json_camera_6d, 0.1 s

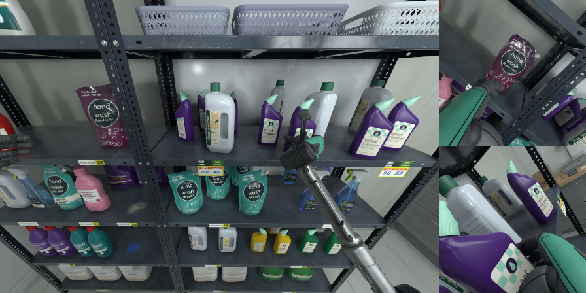R 296 -31 546, 1 -22 97, 100 0 -1, 78, tips 16 -1 124, 21 91 125, 4 92 125, -12 92 122, -27 90 109. L -389 17 284, 80 -2 60, 56 38 -74, 96, tips 15 36 106, 21 -130 107, 4 -131 108, -13 -131 105, -30 -123 86. Base. Camera 298, 0 -89 -46
{"right": {"position": [0.296, -0.031, 0.546], "rotation": [-0.001, -0.974, -0.224, 1.000, 0.001, -0.006], "gripper": 0.078, "thumb": [0.016, -0.001, 0.124], "index": [0.021, 0.091, 0.125], "middle": [0.004, 0.092, 0.125], "ring": [-0.012, 0.092, 0.122], "little": [-0.027, 0.090, 0.109]}, "left": {"position": [-0.389, 0.017, 0.284], "rotation": [0.213, -0.925, -0.315, 0.560, 0.380, -0.737], "gripper": 0.096, "thumb": [0.015, 0.036, 0.106], "index": [0.021, -0.130, 0.107], "middle": [0.004, -0.131, 0.108], "ring": [-0.013, -0.131, 0.105], "little": [-0.030, -0.123, 0.086]}, "base": [0.000, 0.000, 0.000]}

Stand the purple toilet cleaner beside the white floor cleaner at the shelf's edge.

{"right": {"position": [0.296, -0.030, 0.546], "rotation": [0.002, -0.975, -0.220, 1.000, 0.003, -0.005], "gripper": 0.063, "thumb": [0.017, 0.029, 0.124], "index": [0.021, 0.077, 0.126], "middle": [0.004, 0.083, 0.125], "ring": [-0.012, 0.087, 0.122], "little": [-0.027, 0.090, 0.109]}, "left": {"position": [-0.389, 0.017, 0.284], "rotation": [0.213, -0.925, -0.314, 0.560, 0.379, -0.737], "gripper": 0.096, "thumb": [0.014, 0.036, 0.106], "index": [0.021, -0.130, 0.108], "middle": [0.004, -0.131, 0.108], "ring": [-0.013, -0.131, 0.105], "little": [-0.031, -0.124, 0.084]}, "base": [0.000, 0.000, 0.000]}
